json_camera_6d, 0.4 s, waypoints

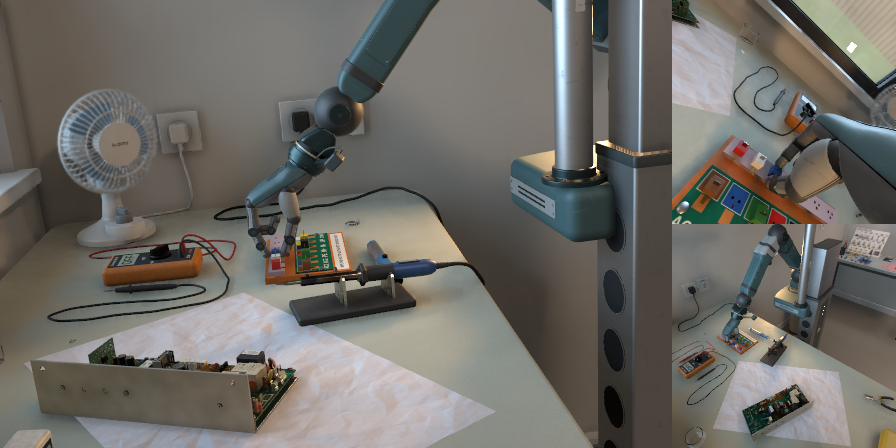R -96 39 1307, 6 97 23, -100 6 3, 5, tips 15 31 125, 16 60 125, 6 43 75. Base. Camera 417, -9 -96 -27
{"arm": {"position": [-0.096, 0.039, 1.307], "rotation": [-0.020, 0.235, -0.972, -0.998, 0.057, 0.034], "gripper": 0.005, "thumb": [0.015, 0.031, 0.125], "index": [0.016, 0.060, 0.125], "middle": [0.006, 0.043, 0.075]}, "base": [0.000, 0.000, 0.000]}

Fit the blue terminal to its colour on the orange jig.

{"arm": {"position": [-0.097, 0.039, 1.307], "rotation": [-0.018, 0.233, -0.972, -0.998, 0.058, 0.033], "gripper": 0.003, "thumb": [0.015, 0.032, 0.124], "index": [0.017, 0.054, 0.125], "middle": [0.006, 0.043, 0.075]}, "base": [0.000, 0.000, 0.000]}
